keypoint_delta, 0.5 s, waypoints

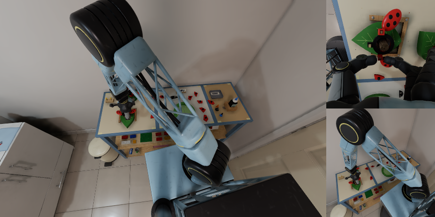R -260 826 504, -2 100 8, -10 -8 99, 17, tips 0 -21 158, 30 123 159, 0 19 161, -30 121 161. Camera 1773, 0 83 55, 100 0 0

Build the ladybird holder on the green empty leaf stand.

R500490501501500494499500502t500500500i500502498m500500500r500504497
